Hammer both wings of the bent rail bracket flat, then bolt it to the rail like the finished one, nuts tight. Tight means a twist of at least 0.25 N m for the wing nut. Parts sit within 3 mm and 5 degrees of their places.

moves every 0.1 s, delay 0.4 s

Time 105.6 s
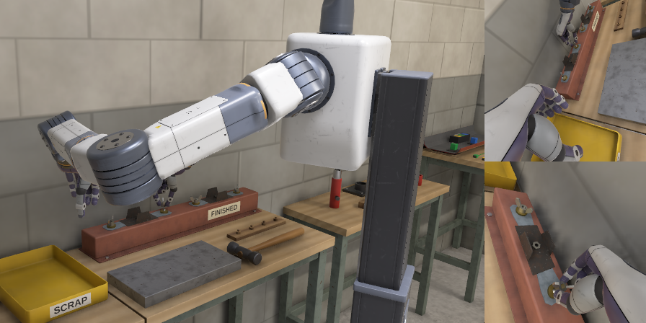C515 R442643636500600500401500511004t516534624i516560626m506544567r490542559l479540554e534557665 L413611533500600500499500400064t515492624i521414626m504414626r487414622l472412609e457560442

R501508500
R501508500
R500504501
R499502500
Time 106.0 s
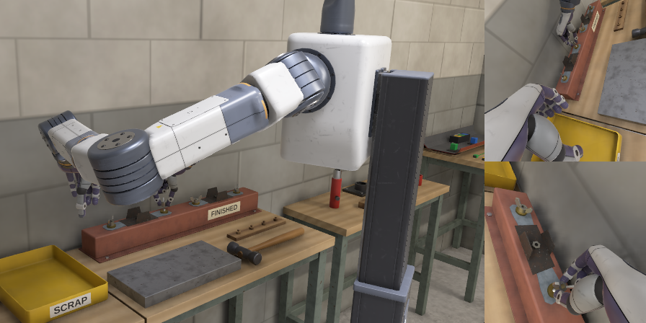C515 R442643636500600500401500512004t516534624i516560626m506544567r490542559l479540554e534557665 L413611533500600500499500400064t515492624i521414626m504414626r487414622l472412609e457560442

R500501500500503499500
R500501500500520499500e497510494
R500501500500540500500
R500501500501552500500e486525480
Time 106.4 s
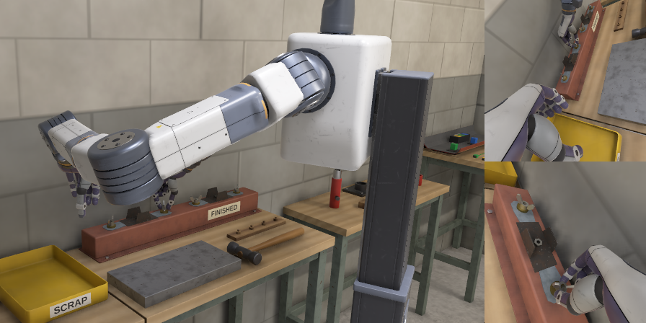C515 R443646636499600500401499512004t515533624i516560626m506544567r490542559l479540554e534559664 L413611533500600500499500400064t515492624i521414626m504414626r487414622l472412609e457560442

R500501501501555500500
R499501500501555500500e473520470
R500500500501551500500
R500499500501533500500t504507499
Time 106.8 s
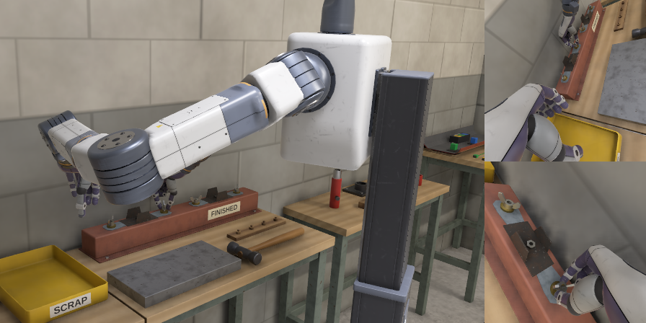C515 R443646636500600499407500537004t514533624i516559626m506544567r490542559l479540554e533563662 L413611533500600500499500400064t515492624i521414626m504414626r487414622l472412609e457560442

R500498500500514499500
hold
R500498500
hold
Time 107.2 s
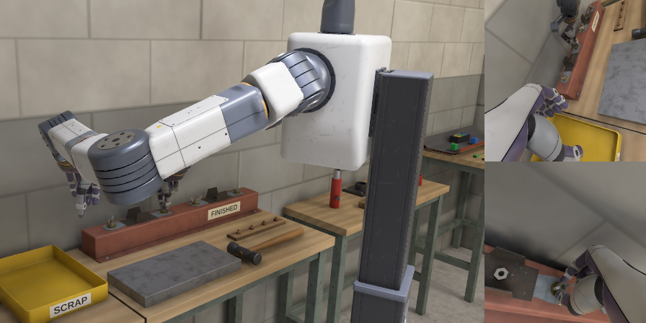C515 R442646636499600500457500590004t513533624i516559625m506544567r490542559l479540554e523571651 L413611533500600500499500400064t515492624i521414626m504414626r487414622l472412609e457560442

hold
R501499499502497501500t503506499i501496499
R503499499503493502500t501502500i500499500
R504499499503490503500t500499500i500501500
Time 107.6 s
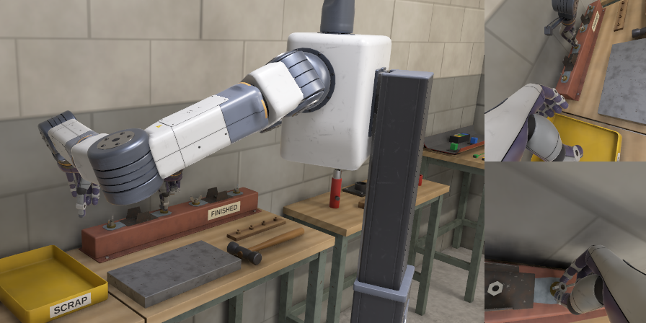C515 R443646636500600500468500595004t514533625i516559626m506544567r490542559l479540554e521573649 L413611533500600500499500400064t515492624i521414626m504414626r487414622l472412609e457560442

R504500498503490503500t499496500i499502500
R505500498503491502500t499494499i499504499
R505501498503491502500t500485500i499516499m500500502r500500502l500500502
R504501499503490502500t501478500i500527498m500501503e506496508
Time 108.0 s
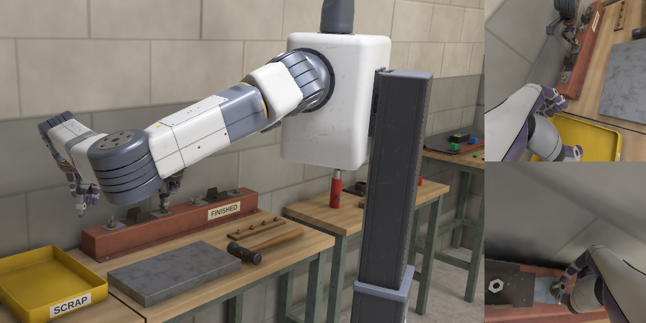C515 R443646636499600502462497593005t515533625i516561626m506544567r490542559l479540554e523572651 L413611533500600500499500400064t515492624i521414626m504414626r487414622l472412609e457560442

R503501498503490503500t501482500i500522499m500501504
R503500499504491503500i500509499m500499505r500500502l500500502
R504501498503491502500i500499500r500500502
R504501499503491502500i500497501m500499503r500500502l500500502
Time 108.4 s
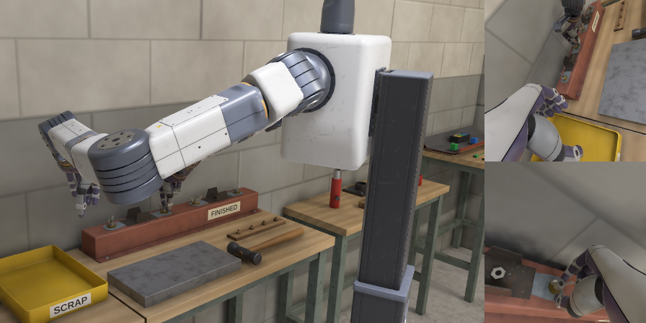C515 R444646635495600506451492587020t514523625i515571626m506544568r490541560l479540555e526572653 L413611533500600500499500400064t515492624i521414626m504414626r487414622l472412609e457560442

R504500499503491502500r500500502
R504500499503490503500
R503501499503490503500l501499501
R503501499503491502500r500499501
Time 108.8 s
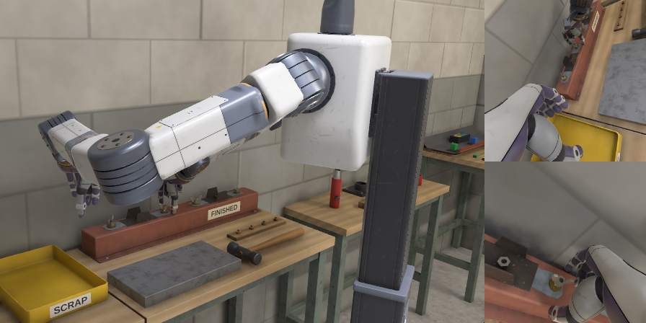C515 R445646634491599510441486580041t515509625i515587625m506544573r490541563l478540557e528571655 L413611533500600500499500400064t515492624i521414626m504414626r487414622l472412609e457560442

R503501498503491502500
Rr500499501
R502501500501498501500
R500500500
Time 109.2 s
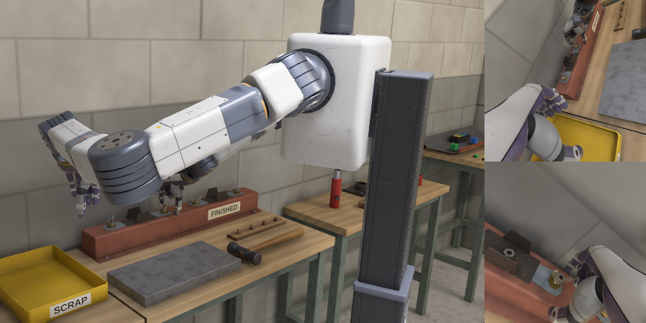C515 R447646634486598513431481570041t515508625i515585626m506544574r490541565l478540559e532570657 L413611533500600500499500400064t515492624i521414626m504414626r487414622l472412609e457560442

hold
hold
R505500501e502496503
R511500502
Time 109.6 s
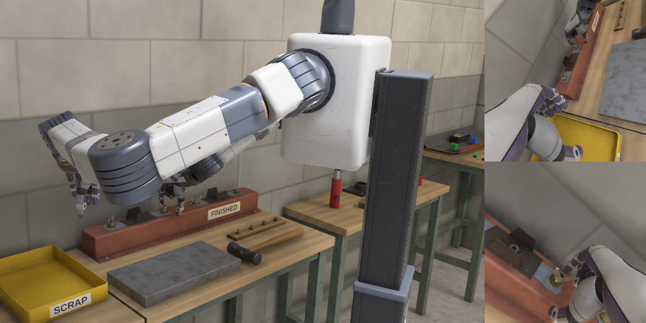C515 R447646634483597515426477564041t515508625i515585626m506544574r490540566l479539559e533570659 L413611533500600500499500400064t515492624i521414626m504414626r487414622l472412609e457560442

R516500498
R518500492
R513500484
R506500479i500496500
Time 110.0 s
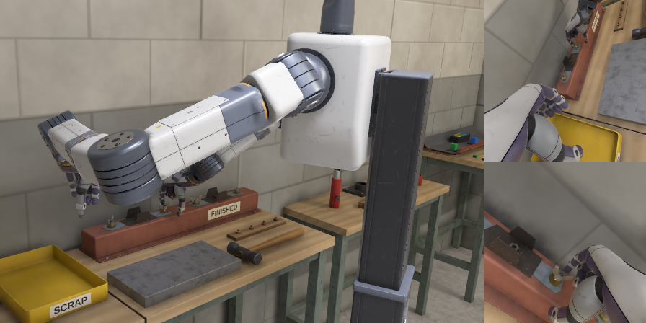C515 R449646634483597515426477564041t515508625i515585626m506544574r490540566l479539559e534569660 L413611533500600500499500400064t515492624i521414626m504414626r487414622l472412609e457560442

R496500478i500495500
R488500480i501494500e483504488
R481500487i502494500
R477500496i503495500
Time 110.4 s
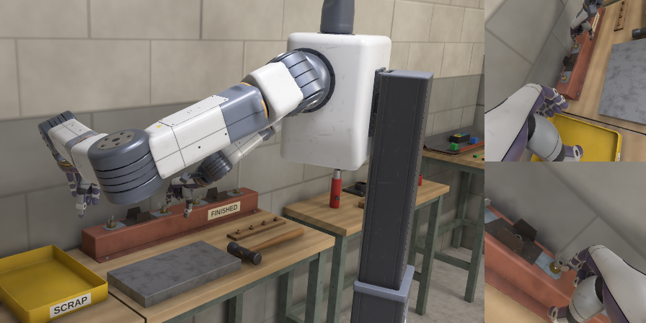C515 R454646631483597515426477564043t515508625i515589625m506544574r490540566l479539559e537570660 L413611533500600500499500400064t515492624i521414626m504414626r487414622l472412609e457560442

R478500507
R483500516
R494500521i501504501
R504500523i500506501
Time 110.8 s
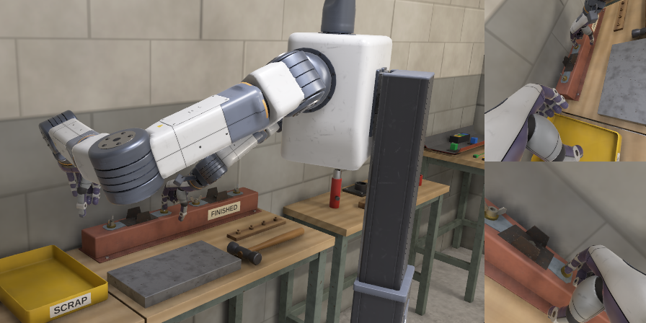C515 R450646625483597515427477564039t515508625i514581625m506544574r490540566l479539559e531572656 L414611533500600500499500400064t515492624i521414626m504414626r487414622l472412609e457560442

R513500518i499507501e513493512
R519500512i499507500e514494512
R522501503e513497509
R521501493i498502499
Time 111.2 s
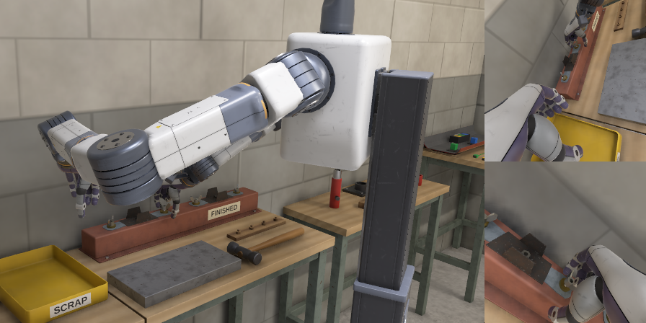C515 R445646631483597515426477564038t515509625i517580626m506544574r490540566l479539559e531571657 L413611533500600500499500400064t515492624i521414626m504414626r487414622l472412609e457560442

R515501484i498499499
R507500479i498496500
R497500478i499493500
R488500479i500492501
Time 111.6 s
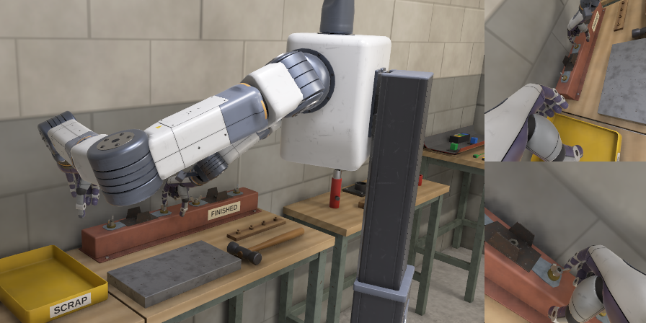C515 R452646634483597515426477563043t515509625i517589626m506544574r490540566l479539559e535569660 L413611533500600500499500400064t515492624i521414626m504414626r487414622l472412609e457560442

R481500486i502492501
R474501490i503493501e483499490
R476501504i503496500
R482500514
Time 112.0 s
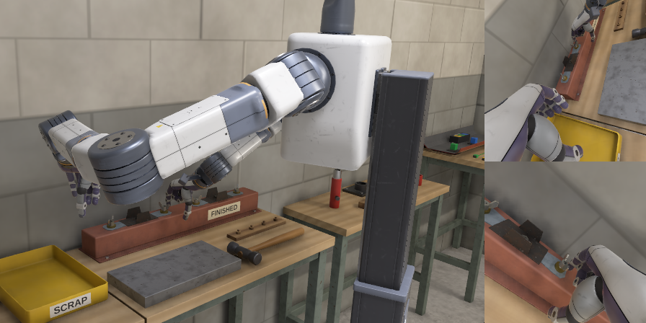C515 R454647628483597516427477565044t515508625i512590624m506544574r490540566l479539559e535572658 L414611533500600500499500400064t515492624i521414626m504414626r487414622l472412609e457560442

R494500521i501504500
R504500523i501507501
R513500519i500508500
R518500513i499508500
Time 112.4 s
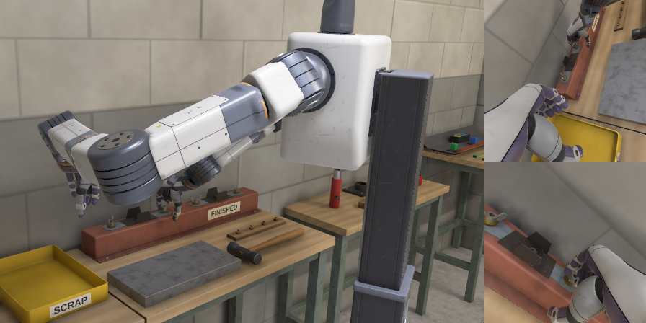C515 R445647626483597515426477564038t515508625i515578625m506544574r490540566l479539559e529572655 L413611533500600500499500400064t515492624i521414626m504414626r487414622l472412609e457560442

R521501502e513497509
R521501493e508499505
R515501485i498499500
R508501480i498496500
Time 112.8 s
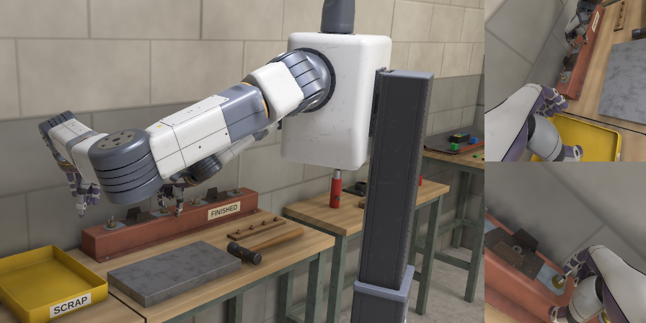C515 R447647633483597515426477563040t515509625i517584626m506544574r490540566l479539559e533570658 L413611533500600500499500400064t515492624i521414626m504414626r487414622l472412609e457560442

R498500477i499494500
R489500479i500492500
R481500485i503491501
R474500489i504491501
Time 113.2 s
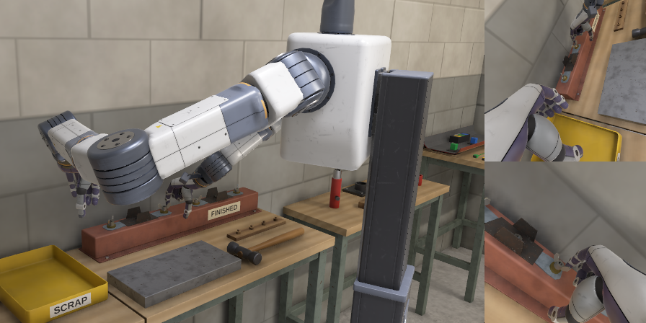C515 R454647631483597515426477564044t515508625i515592625m506544574r490540566l479539559e536570660 L413611533500600500499500400064t515492624i521414626m504414626r487414622l472412609e457560442

R474501503i503496501e488496495
R481501513i502500500e494493501
R493500521i501504500
R504500523i501506500
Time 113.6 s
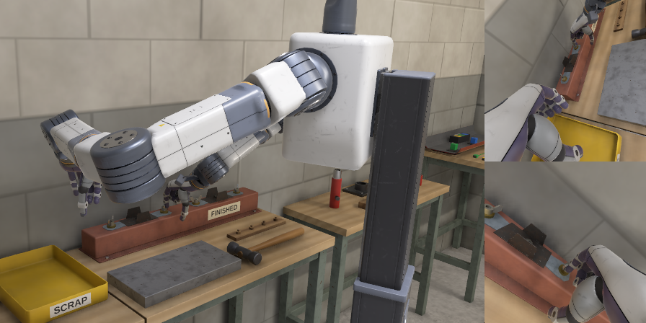C515 R451647626483597516428477565041t515508625i513584625m506544574r490540566l479539559e532573656 L414610534500600500499500400064t515492624i521414626m504414626r487414622l472412609e457560443

R513500519i500508500
R518500513i499508500
R521501503i498506500
R521501493
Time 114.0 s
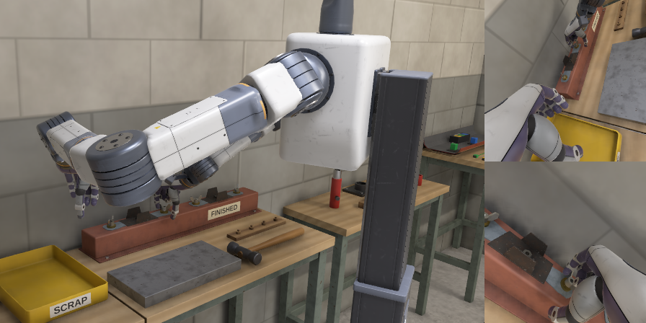C515 R445647631483597515426477564038t515509625i517579625m506544574r490540566l479539559e531571657 L413611533500600500499500400064t515492624i521414626m504414626r487414622l472412609e457560442

R516501485i498499500e501502499
R508500480i498496500
R498500477i498493500
R489500479i500492500
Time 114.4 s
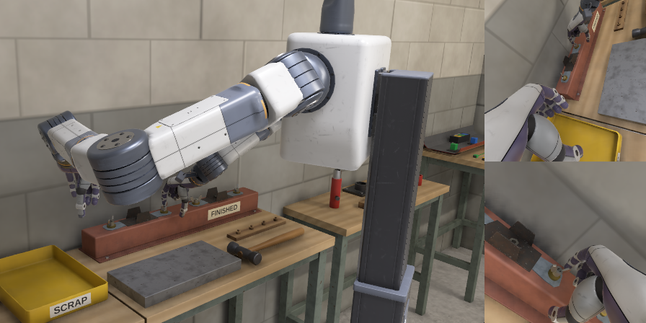C515 R451647634483597515426477563043t515509625i516590625m506544574r490540566l479539559e536570660 L413611533500600500499500400064t515492624i521414626m504414626r487414622l472412609e457560442

R481500485i502491501
R474500489i503491501
R475501503i503496501
R481501513
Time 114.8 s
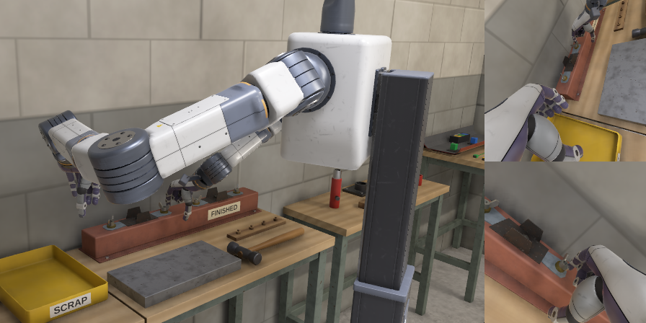C515 R454647628483597516427477565044t515508625i512591625m506544574r490540566l479539559e535572658 L414611533500600500499500400064t515492624i521414626m504414626r487414622l472412609e457560442

R493501521i502504500e502491507
R503500524500499500500i501506500
R512499520i500507500
R518500513500499500500i499507500
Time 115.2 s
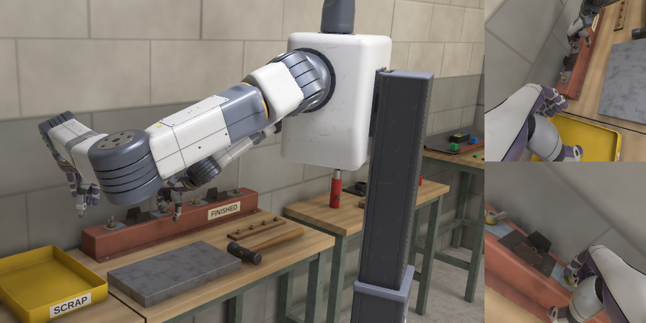C515 R445647626483597515426477564038t515508625i515578626m506544574r490540566l479539559e530573654 L413611533500600500499500400064t515492624i521414626m504414626r487414622l472412609e457560442

R522501503500499500500i498506499
R522501494500499500500
R516500486500499500500
R508500481i498496500
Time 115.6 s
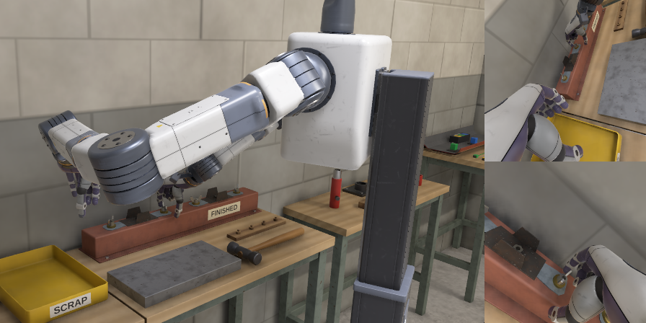C515 R448647634483597515425477563041t515509625i517585626m506544574r490540566l479539559e534570659 L413611533500600500499500400064t515492624i521414626m504414626r487414622l472412609e457560442

R498500478500499500500i499493501e489505492
R489500479500498500500i500492501e484504490
R482500485i502491501e484502490
R476501489i503494501e485501491
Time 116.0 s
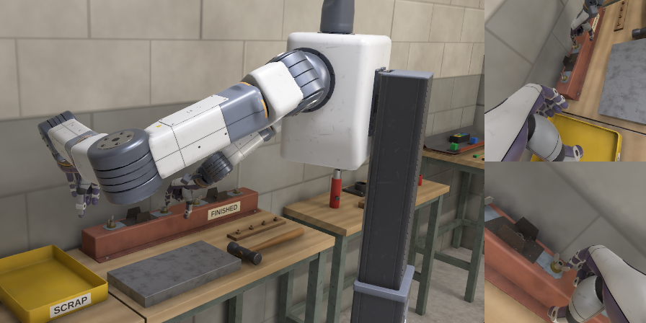C515 R454647631482597514425477562044t515509625i515592624m506544574r490540566l479539559e537571660 L413611533500600500499500400064t515492624i521414626m504414626r487414622l472412609e457560442

R477501502499497500500i503496500
R483500512i502501500
R492500517500498500500i501504500
R500500517i501507501
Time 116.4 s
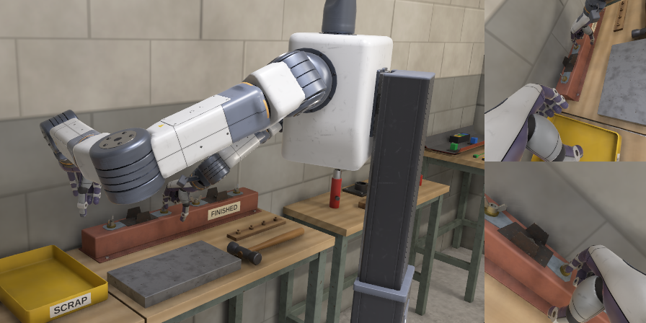C515 R451647626482597515425477561040t515508625i513583625m506544574r490540566l479539559e533572657 L414610533500600500499500400064t515492624i521414626m504414626r487414622l472412609e457560443

R504500515500499500500i500508500
R505500511500499500500i500508500
R504500507i499507500
Ri498505500
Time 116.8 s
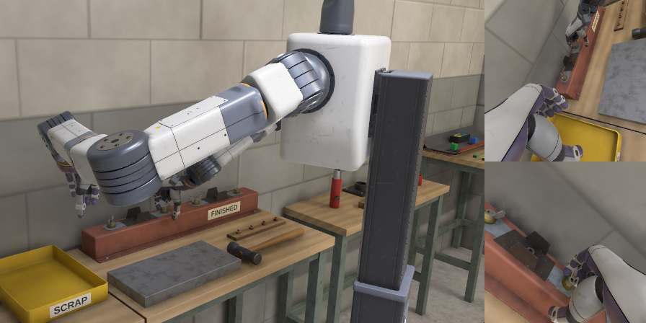C515 R445648630482597514422477559038t515509625i516579626m506544574r490540566l479539559e532571657 L413611533500600500499500400064t515492624i521414626m504414626r487414622l472412609e457560442

Ri498503499
hold
Ri498501499
Ri498500500
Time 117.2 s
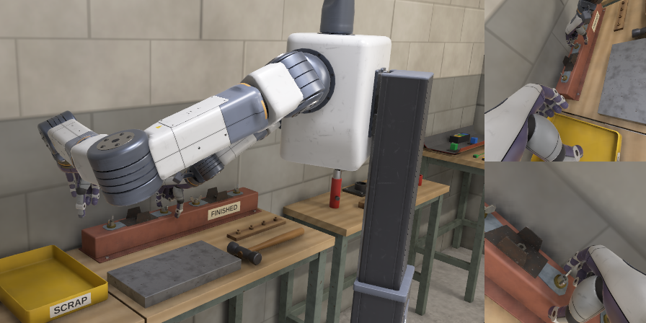C515 R446647633482597513422477558041t515509625i517586626m506544574r490540566l479539559e534570659 L413611533500600500499500400064t515492624i521414626m504414626r487414622l472412609e457560442

Ri498499500
hold
Ri499498500
hold
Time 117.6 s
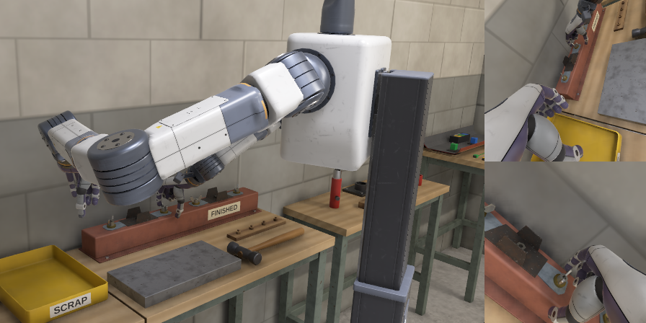C515 R447648633482597514422477558042t515508625i516588625m506544574r490540566l479539559e534570659 L413611533500600500499500400064t515492624i521414626m504414626r487414622l472412609e457560442

Ri499498500
Ri499498500
R502500501i499497500
R504501502
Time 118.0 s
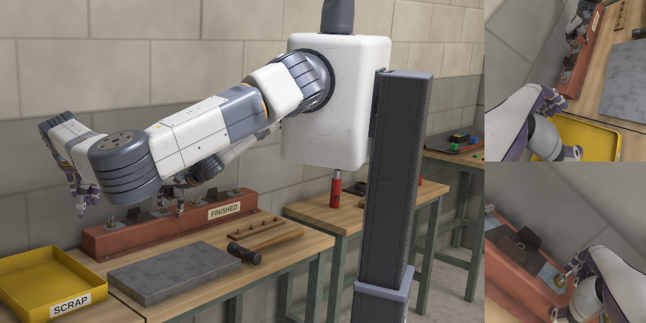C515 R447648633482597514422477558042t515508625i515587625m506544574r490540566l479539559e534570659 L413611533500600500499500400064t515492624i521414626m504414626r487414622l472412609e457560442

R506501502
R506501502i500497500
R507501502
R507501501
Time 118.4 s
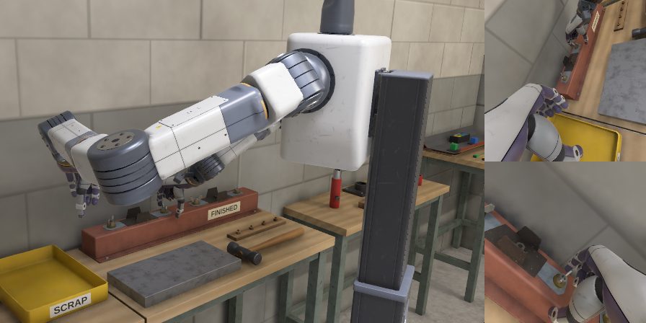C515 R447647633482597514422477558042t515508625i514586625m506544574r490540566l479539559e534570659 L413611533500600500499500400064t515492624i521414626m504414626r487414622l472412609e457560442

R508501501i499496500
R508501500i499495500
R508500499e502497502
R508500499i499493501
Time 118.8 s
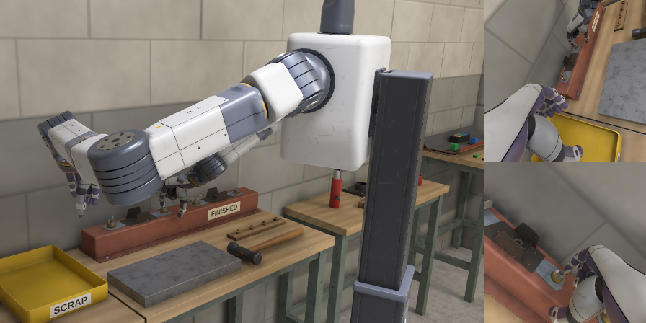C515 R449648634482597514422477558042t515508625i515587625m506544574r490540566l479539559e536570660 L413611533500600500499500400064t515492624i521414626m504414626r487414622l472412609e457560442

R508500498i499491501
R509501496i499489500
R509501495i499487500
R500499501500500500500i499486500
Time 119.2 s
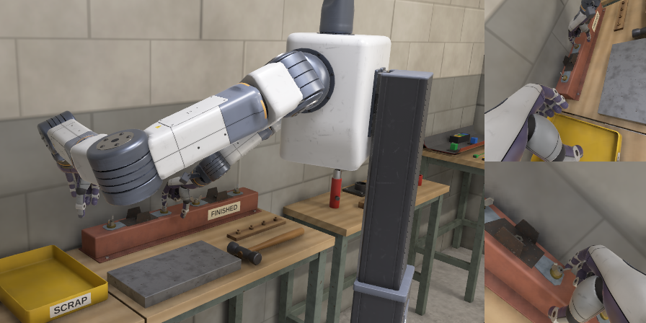C515 R451648634482597514422477558043t515508625i515589625m506544574r490540566l479539559e537569661 L413611533500600500499500400064t515492624i521414626m504414626r487414622l472412609e457560442

Ri499483500
R500499500i499484500
Ri499487499
hold
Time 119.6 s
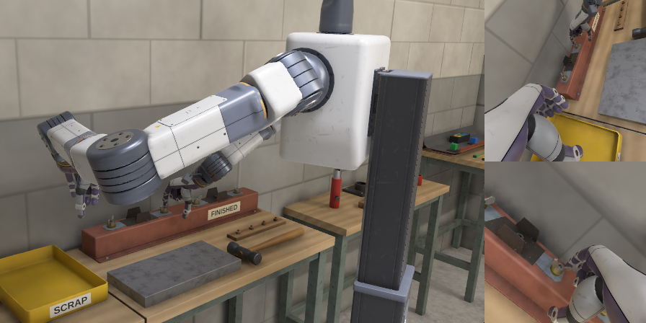C515 R452648633482597514422477558045t515508625i515592625m506544574r490540566l479539559e538569661 L413611533500600500499500400064t515492624i521414626m504414626r487414622l472412609e457560442

Ri500487499
R504499498499500499500i500487499
R505498497496500494500
R506497496493500490500
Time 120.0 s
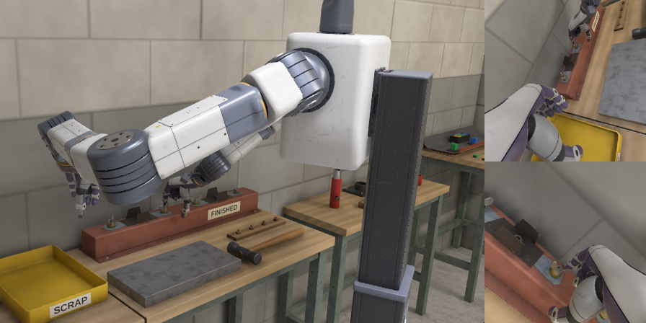C515 R451647634482597514422477558042t515508625i515586625m506544574r490540566l479539559e538569661 L413611533500600500499500400064t515492624i521414626m504414626r487414622l472412609e457560442

R506497494492500488500i500486499
R507497493492501489500i500484499
R509498491492501490500
R509498491494500492500i501480500e496492502
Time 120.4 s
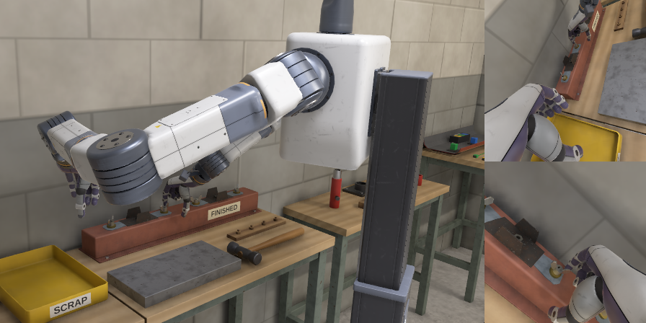C515 R451647634486599511420483558042t515508625i515587625m506544574r490540566l479539559e537568661 L413611533500600500499500400064t515492624i521414626m504414626r487414622l472412609e457560442

R508499492i501477500
Ri502474500
Ri502472499
Ri502470499
